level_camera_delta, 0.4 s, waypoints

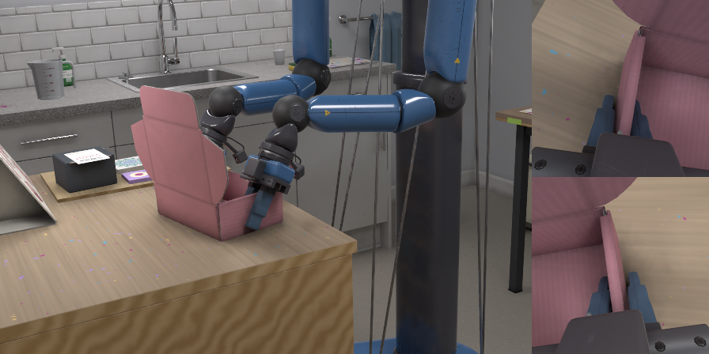R -200 459 1447, -43 83 -35, -63 0 78, 21. L -57 460 1274, -42 85 -33, -64 -1 77, 18. Base. Camera 484, -2 28 96, 100 5 0

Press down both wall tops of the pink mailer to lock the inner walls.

R497518499499499501507 L500515498497500502500 B500500500
